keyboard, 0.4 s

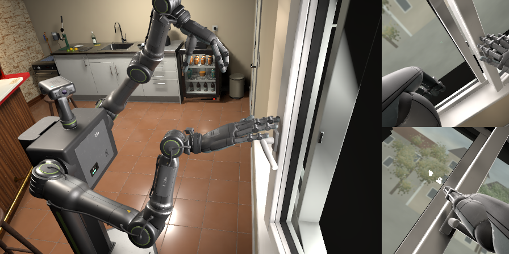R 156 491 631, 79 60 -5, 60 -80 -4, 33, tips 66 124 89, 31 166 121, 5 183 121, -21 172 115, -48 146 102. L 25 300 867, 0 100 0, -98 0 18, 114, tips 18 13 147, 25 -124 148, 5 -124 149, -15 -125 145, -33 -123 122. Camera 1917, -4 53 85, 100 7 0

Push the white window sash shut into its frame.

R> d49 f1 w1 e3 l1 x1 middle -1 0 0
